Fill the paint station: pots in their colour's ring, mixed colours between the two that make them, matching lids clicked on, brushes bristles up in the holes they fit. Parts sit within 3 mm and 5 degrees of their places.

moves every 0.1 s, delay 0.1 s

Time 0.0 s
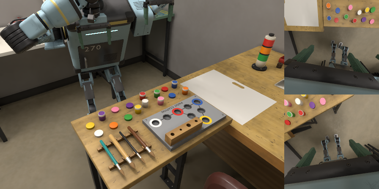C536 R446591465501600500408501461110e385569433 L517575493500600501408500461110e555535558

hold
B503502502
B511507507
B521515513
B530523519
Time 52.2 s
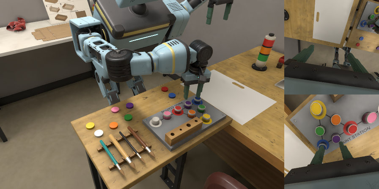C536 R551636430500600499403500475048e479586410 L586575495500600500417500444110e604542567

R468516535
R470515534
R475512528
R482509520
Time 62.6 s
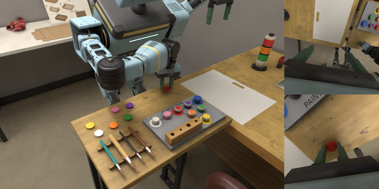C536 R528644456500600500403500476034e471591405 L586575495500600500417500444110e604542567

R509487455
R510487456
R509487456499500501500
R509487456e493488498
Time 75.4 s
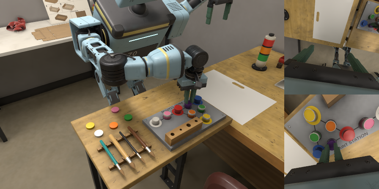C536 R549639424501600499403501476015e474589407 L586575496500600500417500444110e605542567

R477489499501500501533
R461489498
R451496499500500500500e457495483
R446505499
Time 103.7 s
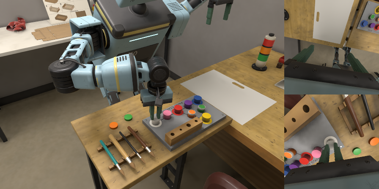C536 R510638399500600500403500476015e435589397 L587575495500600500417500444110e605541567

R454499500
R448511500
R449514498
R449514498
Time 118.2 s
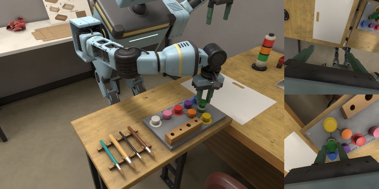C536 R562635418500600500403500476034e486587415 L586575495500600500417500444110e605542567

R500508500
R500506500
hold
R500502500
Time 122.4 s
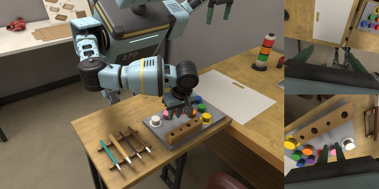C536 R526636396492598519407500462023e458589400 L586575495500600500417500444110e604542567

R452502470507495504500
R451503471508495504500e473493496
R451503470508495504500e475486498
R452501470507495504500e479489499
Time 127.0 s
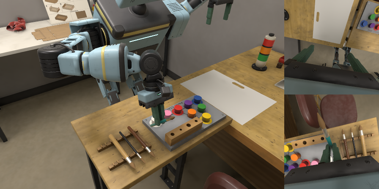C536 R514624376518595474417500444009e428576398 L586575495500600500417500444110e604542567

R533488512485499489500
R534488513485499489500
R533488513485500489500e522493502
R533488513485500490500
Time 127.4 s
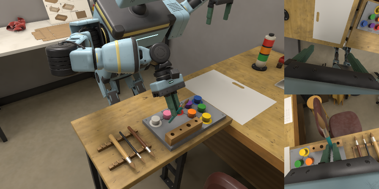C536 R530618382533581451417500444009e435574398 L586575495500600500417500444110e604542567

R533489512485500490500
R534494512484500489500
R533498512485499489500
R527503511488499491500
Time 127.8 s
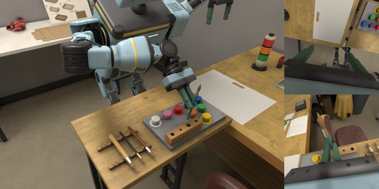C536 R544615387544562435417500444009e446573400 L586575495500600500417500444110e604542567

R519504508491500494500
R509504504495500497500
hold
R500500500
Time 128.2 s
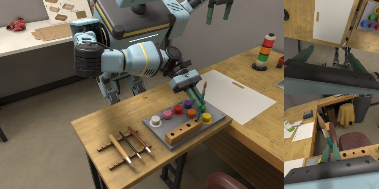C536 R551616390548551429417500444009e455576401 L586575495500600500417500444110e604542567

hold
hold
R498503501
R497506502
R497509502501500500500
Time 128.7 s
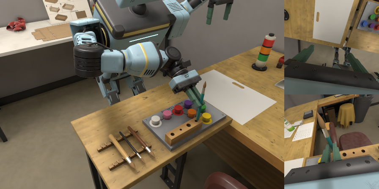C536 R551617390549551429417500444009e455576401 L586575495500600500417500444110e604542567

R499511501
R500514500
R500515500
R500515500
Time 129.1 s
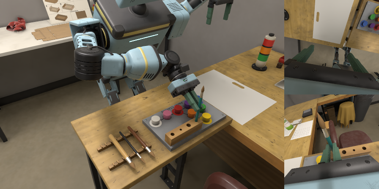C536 R550621391548552429417501444009e455579400 L586575495500600500417500444110e604542567

R500515500
R500512500
R500508500
R500504500
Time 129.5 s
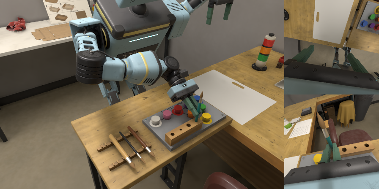C536 R550627391548552429417501444009e455582400 L586575495500600500417500444110e604542567

hold
hold
R500501500500500500511
hold
hold
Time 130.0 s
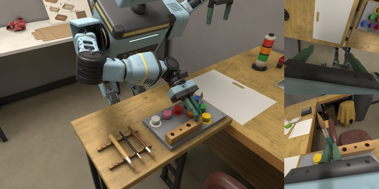C536 R550628391549551429417501444010e455583400 L586575495500600500417500444110e604542567

R500500500
hold
hold
R490497510501500501500
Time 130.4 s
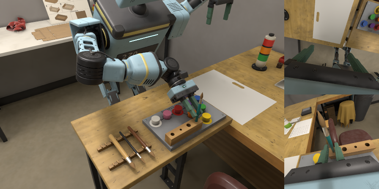C536 R550628391549551429417501444020e455583400 L586575495500600500417500444110e604542567

R480496519504500503507
R473498512509500506500
R470502499513500509500
R469504489516500511500
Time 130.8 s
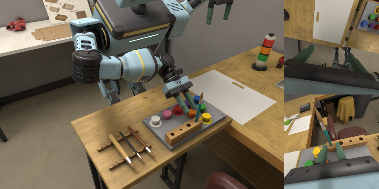C536 R543627396546558433417500444027e451581399 L586575495500600500417500444110e604542567

R470506487516500512500
R470505486517500512500
R471505486516500511500
R470505485516501511500e479494501
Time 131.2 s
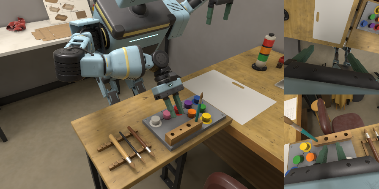C536 R530629391535579449418500443027e438578398 L586575495500600500417500444110e604542567

R470506485516501512500
R470505486516500512500
R470506487517500512500
R470506486517500511500
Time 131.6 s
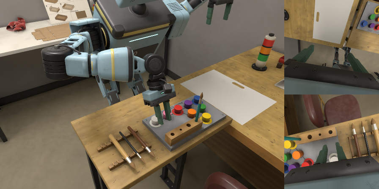C536 R518631385521593469417500444027e430577398 L586575495500600500417500444110e605542567

R470506486516500511500
R470506486516500512500
R470505486516501512500
R470505487516501512500
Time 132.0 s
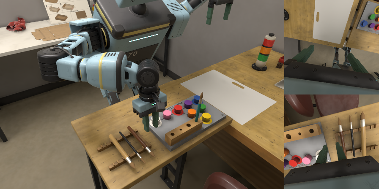C536 R506633380508599490418501443027e427579398 L586575495500600500417500444110e605542567

R470505487516500512500
R470506487516500512500
R470506486516500512500
R470505486516500511500
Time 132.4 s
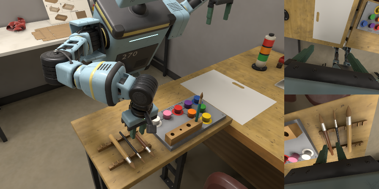C536 R492636373489598517417500444027e430581397 L586575495500600500417500444110e604542567

R472504487515500511500
R477504490512500509500
R484503493509500507500
R491502496
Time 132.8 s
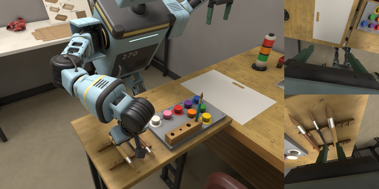C536 R480638368475589538417501444027e436585397 L586575495500600500417500444110e604542567

R497501499501500502500
hold
hold
R500506499500501500500
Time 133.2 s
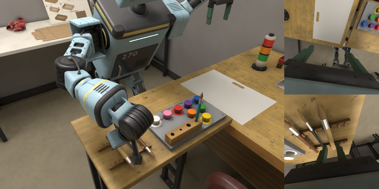C536 R478638367472587541417500444027e439586397 L586575495500600500417500444110e604542567

R500513499
R500516499
R500515500
R500511500
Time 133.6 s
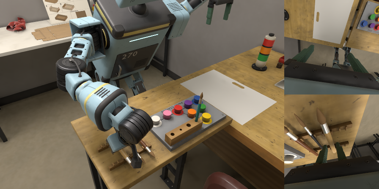C536 R478643366472586542417500444027e439588397 L586575495500600500417500444110e604542567

R500507500
hold
hold
R500500500500500500473
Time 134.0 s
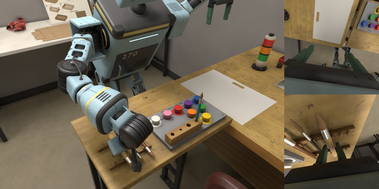C536 R478646366472587542417500444027e439590397 L586575495500600500417500444110e604542567

hold
hold
hold
hold
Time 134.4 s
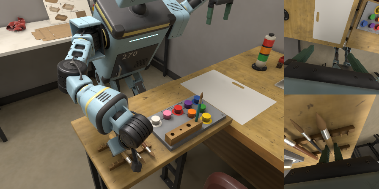C536 R478646366472587542417500444015e439590397 L586575495500600500417500444110e604542567

hold
R500491500e500492500
R501483500499500499500
R510482502494500496500
R519487505489500493500
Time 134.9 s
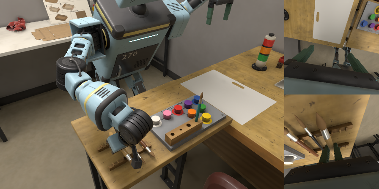C536 R479642366473588540417500444015e439587397 L586575495500600500417500444110e605542567

R524488507486500491500
R526488507485500489500
R526487507485500489500
R526487507485500489500
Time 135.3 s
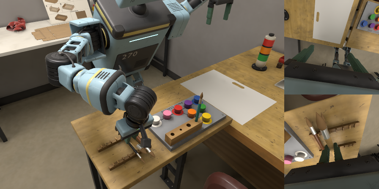C536 R489636370486597521417500444015e432582397 L586575495500600500417500444110e604542567

R527487507485500489500
R527487506485500489500
R526487506485499490500e494491502
R526488507485499490500e496490502
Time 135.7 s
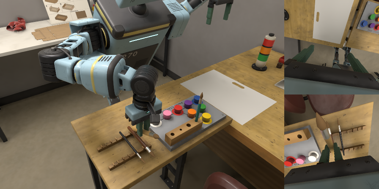C536 R500631372501600499417500445015e428579398 L586575495500600500417500444110e604542567

R527487507484500489500
R527487507484500489500
R526487507485499489500
R526488507485499489500
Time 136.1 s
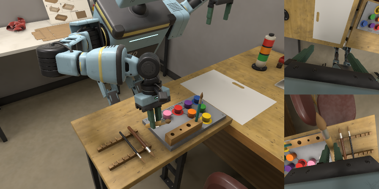C536 R511625376516596476417499444015e427575399 L586575495500600500417500444110e604542567

R527487507485500489500
R527487508485500490500
R527487508485500490500
R526487507485499489500
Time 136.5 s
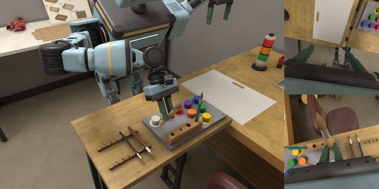C536 R521621378528586458417500444015e430574399 L586575495500600500417500444110e604542567

R526487507484499489500e514495501
R527489508484500489500
R528494509485500489500
R527501508486499490500
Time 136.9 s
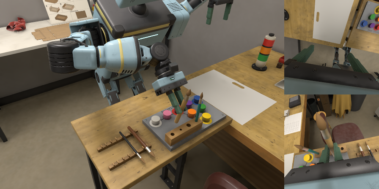C536 R534615382542567438417500444015e436572399 L586575495500600500417500444110e604542567

R522504506488499492500
R515505505491500493500
R508503503495500496500
hold
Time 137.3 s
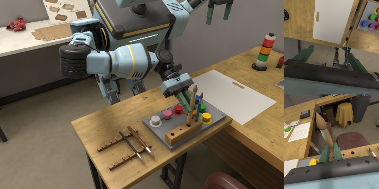C536 R542616384548552429417500444015e444576399 L586575495500600500417500444110e604542567

R500500500
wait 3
R499502500
R499505500501500500500
R499508500
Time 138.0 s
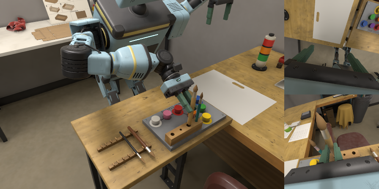C536 R543617384549551429417500444015e445577399 L586575495500600500417500444110e604542567

R500510500
R500513500
R500515500
R500515500
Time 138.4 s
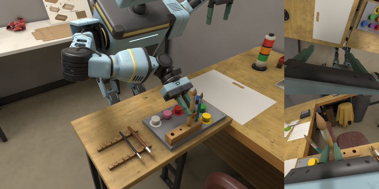C536 R542621384549551429417501444015e445579398 L586575495500600500417500444110e604542567

R500515500
R500512500
R500508500
hold
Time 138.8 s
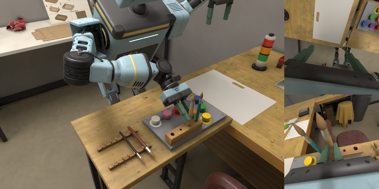C536 R542627384549551429417501444015e446583398 L586575495500600500417500444110e604542567

hold
R500501500500500500511
hold
hold
